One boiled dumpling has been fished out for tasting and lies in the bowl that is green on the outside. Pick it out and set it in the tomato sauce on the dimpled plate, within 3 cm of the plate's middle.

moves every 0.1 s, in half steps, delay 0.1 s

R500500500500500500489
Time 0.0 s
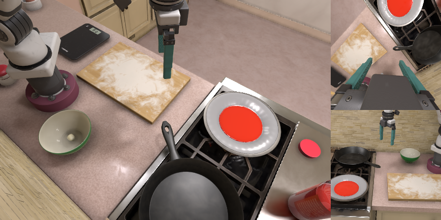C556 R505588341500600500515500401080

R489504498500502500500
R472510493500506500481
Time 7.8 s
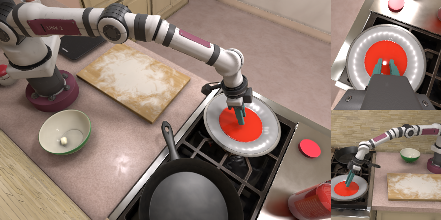C556 R572645337543590492468507406021

R502514499
R500504500
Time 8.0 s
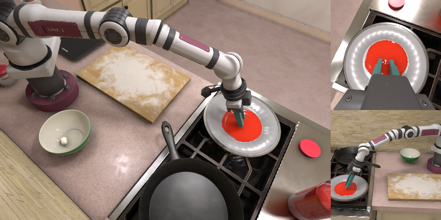C556 R572646337543590492468507405021

hold
hold
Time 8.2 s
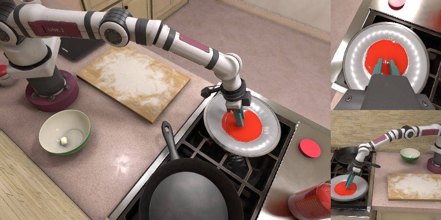C556 R572647337543590492468507405021

hold
hold
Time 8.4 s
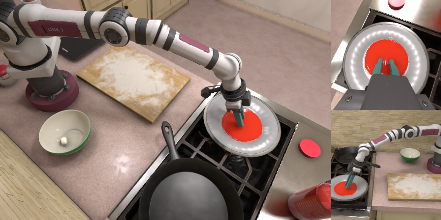C556 R572647337543590492468507405021

hold
hold
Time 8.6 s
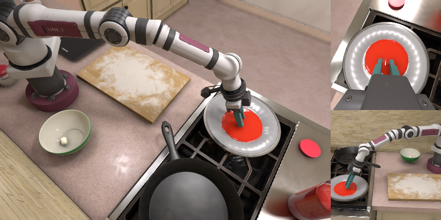C556 R572646337543590492468507405021

R500496500500500500507
R494482500
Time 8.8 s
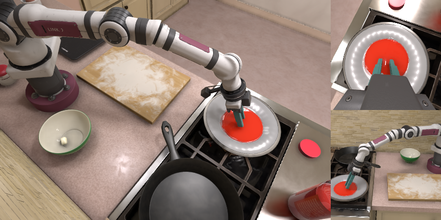C556 R572646337543590492468507406023

R485464501500498500512
R473440502501498502500
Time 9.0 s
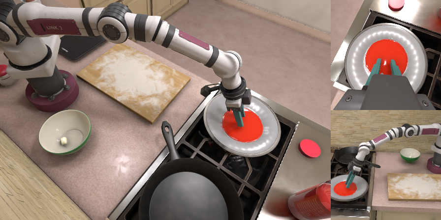C556 R571643337543590492469507405035

R456424501500496504507
R433426497499492509500
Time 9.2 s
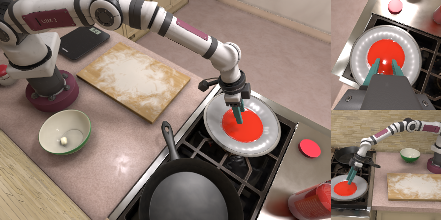C556 R566634337543590492470506405042

R414436493499486513500
R399452493498482518500
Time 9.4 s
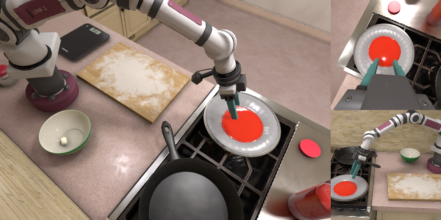C556 R557627336540592494474505404042

R391468489497480520500
R387482489496478523500
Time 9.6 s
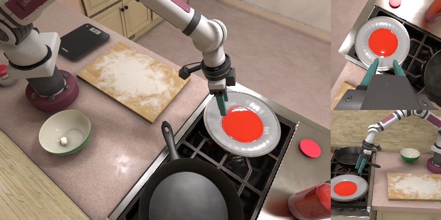C556 R546623335534594495481502402042

R384492487496478525500
R384498485498478524500
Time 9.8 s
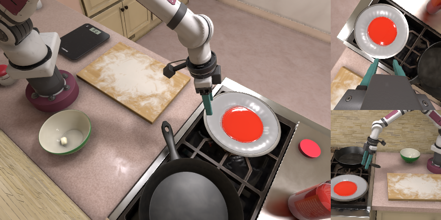C556 R533622334527596496489499401042

R384502485498478524500
R384502485496478525500
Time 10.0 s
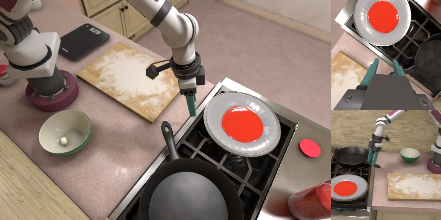C556 R521622333520598498498498400042

R386502485496476523500
R386502485496476523500
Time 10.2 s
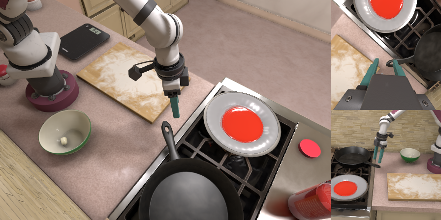C556 R509622331513599497507497400042

R383502484496478525500
R383502484498478524500
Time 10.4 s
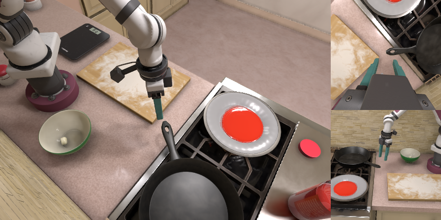C556 R496622329505600497515496401042

R385502483498478524500
R385500483496478523500
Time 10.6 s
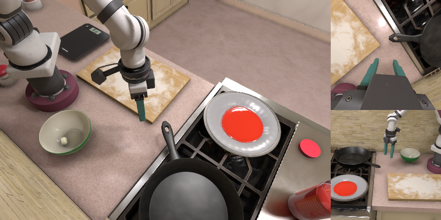C556 R484623328498600497524497403042

R385500483496478523500
R385502483496478523500
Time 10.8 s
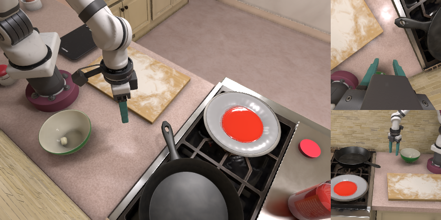C556 R471622326492599495532498405042

R385504483496478523500
R387508482497480520500
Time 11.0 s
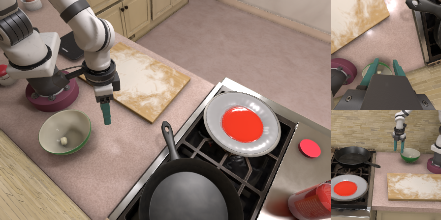C556 R459623324485599492540499408042

R391514481498484518500
R398528482499490513500
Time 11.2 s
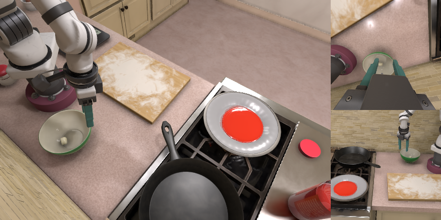C556 R447624322480598491545501411042

R408538483497494510500
R438540487498498505500
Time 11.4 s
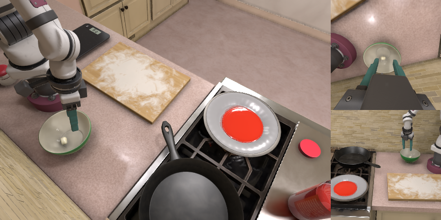C556 R437629321478597490547502412042

R465536492
R485522495
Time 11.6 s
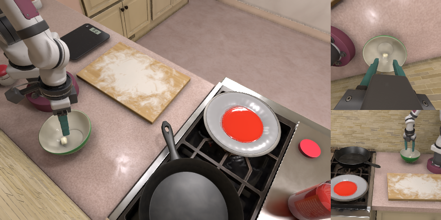C556 R433633320477597490547502412042

hold
R500502500
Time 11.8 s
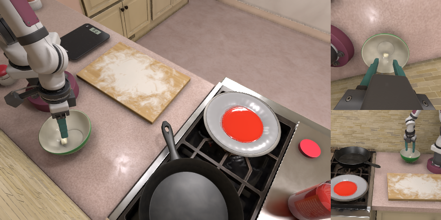C556 R432634320477597490547502412042

hold
R500500500
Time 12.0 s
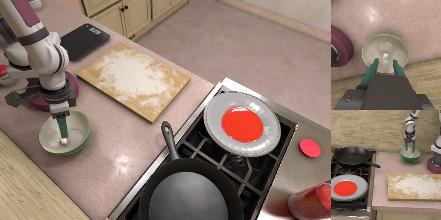C556 R432634320477597489547502412042

R500502500500500500490
R495516498498502501500
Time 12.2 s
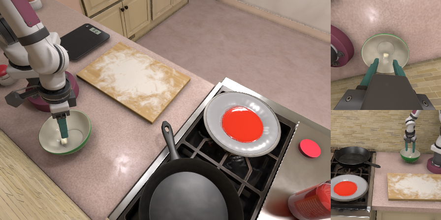C556 R432634320477597489547502412041

R490534497496506501500
R488548496496508500500
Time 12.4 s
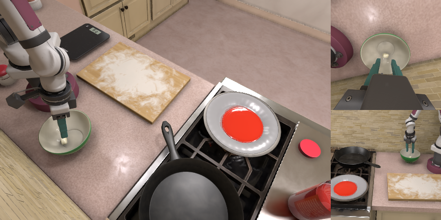C556 R431638319476596489545501411032

R485556495495508498500
R488550496496508500500
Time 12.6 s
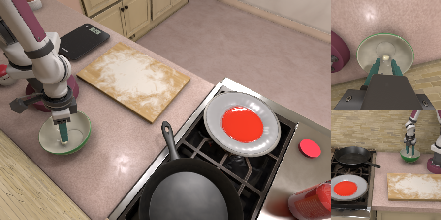C556 R429644319476596488543499410032

R490538497496506500500
R494526496
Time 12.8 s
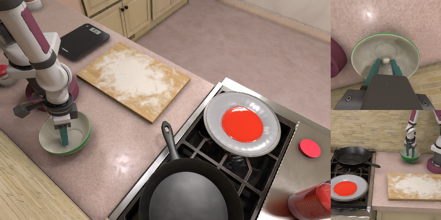C556 R428648318475596487540498409032

R497518497
R497508499
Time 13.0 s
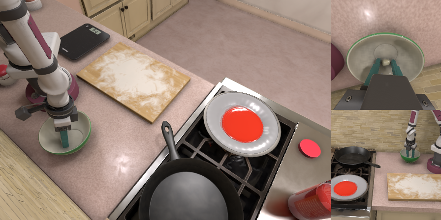C556 R428651318476596487540498408032

hold
hold
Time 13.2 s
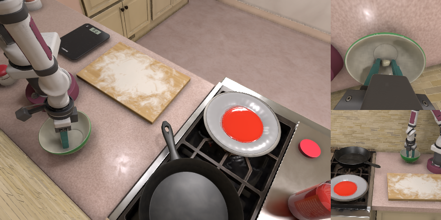C556 R428651318476596486540497409032

hold
R500502500500500500492
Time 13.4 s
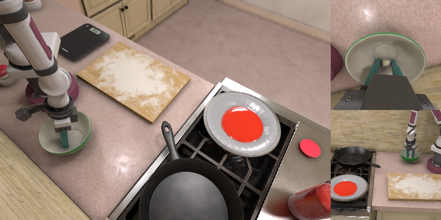C556 R428651318476596486540497409032

hold
hold
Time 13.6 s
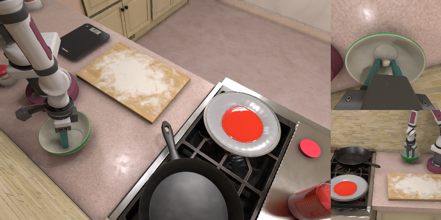C556 R428651318476596486540497409025

hold
hold
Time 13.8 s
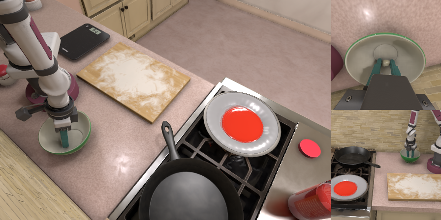C556 R428651318476596486540497409025

hold
R503490501500500500497
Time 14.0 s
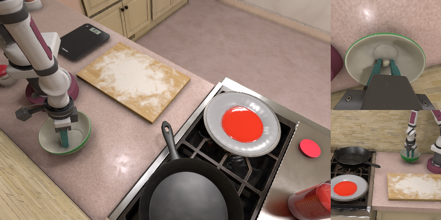C556 R428651318476596486540497409025

R505476502500500500496
R510462505
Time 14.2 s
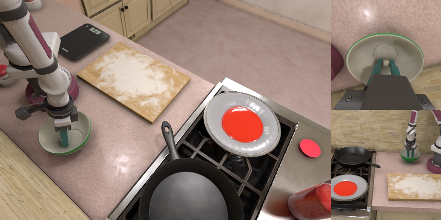C556 R428648318476596486540497409023

R511458507
R506474504503502501503
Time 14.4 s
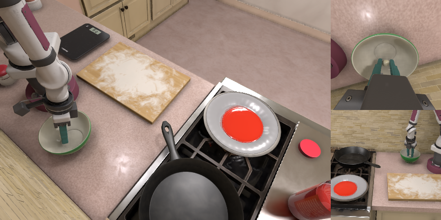C556 R430643319476596486540497409022

hold
R500500500500500500500
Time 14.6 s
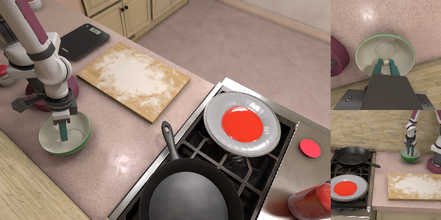C556 R430642319476596487540498408025

hold
hold
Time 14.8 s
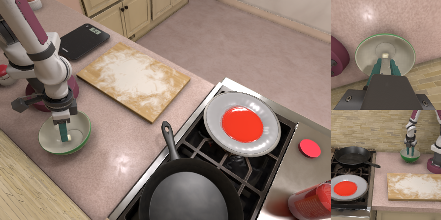C556 R430642319476596487540497408025

hold
hold
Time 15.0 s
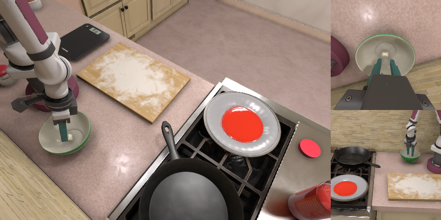C556 R430642319476596487540497408025

R501504502503502497503
R500510504508502493506
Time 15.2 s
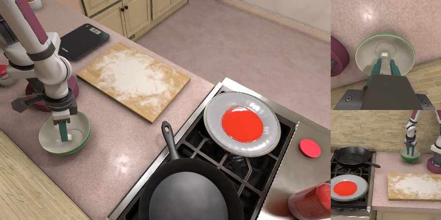C556 R430643319477596488540498408025

R500516504511504490500
R500520504513504489500
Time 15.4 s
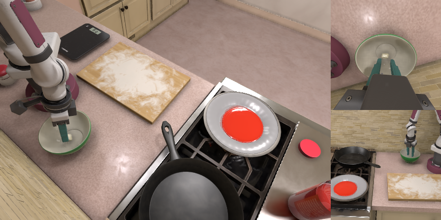C556 R430645320480598492538500408031

R501524504509504490500
R501526502508504493500
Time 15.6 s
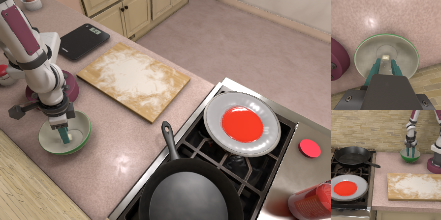C556 R430647320484599496537502407031

R501524502505502496500
R499518503
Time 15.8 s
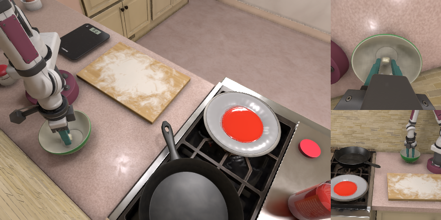C556 R430650320485599498536504407031

R501510502
hold
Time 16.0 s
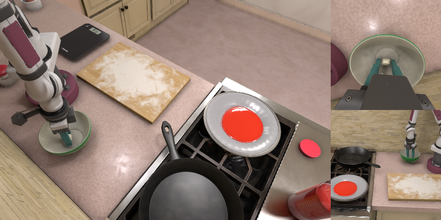C556 R430651321485599498536504407031

hold
hold
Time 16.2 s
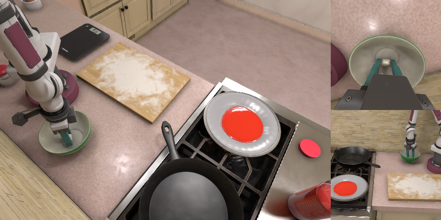C556 R430651320486599498536504407031

R500500500500500500497
hold
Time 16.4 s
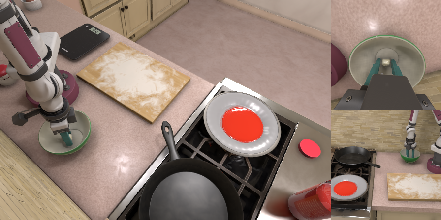C556 R430651320486599498536504407028

R500500500500500500496
hold
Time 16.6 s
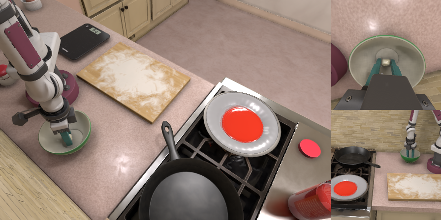C556 R430651320486599498536504407024

hold
hold
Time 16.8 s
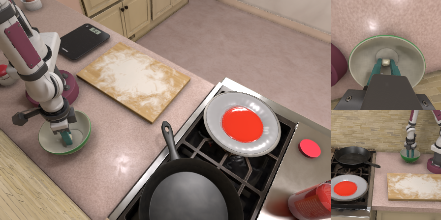C556 R430651320486599498536504407024

hold
hold
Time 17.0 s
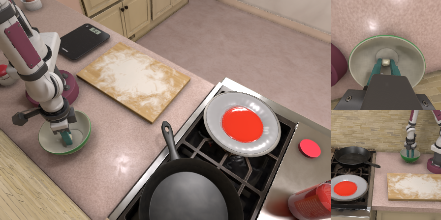C556 R430651320486599498536504407024

R500500500500500500497
hold
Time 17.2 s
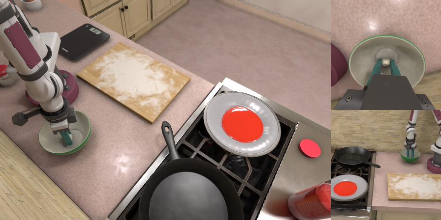C556 R430651320486599498536504407024

hold
hold
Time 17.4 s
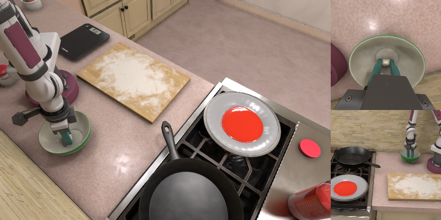C556 R430651320486599498536504407022

hold
R502488499
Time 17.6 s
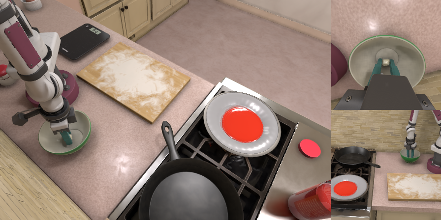C556 R430651320486599498536504407022

R504474499
R508458499
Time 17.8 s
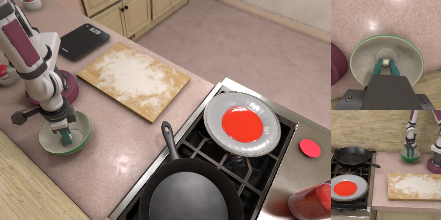C556 R430648320486599498536504407022

R509458501
R504478500
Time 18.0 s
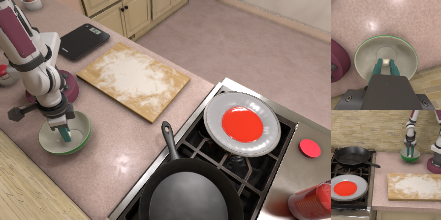C556 R431644320486599498536503407022

hold
hold
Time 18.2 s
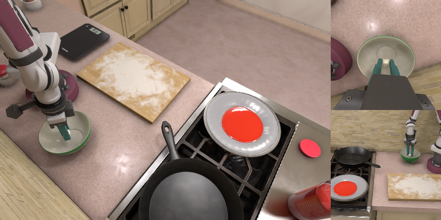C556 R431643320486599498536504407022

R500486500
R500470500
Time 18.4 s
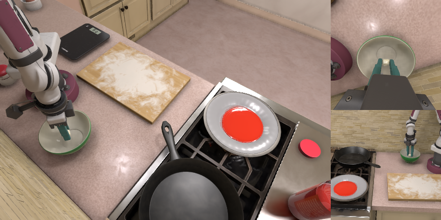C556 R431642320486599498536504407022

R503454501
R509442501
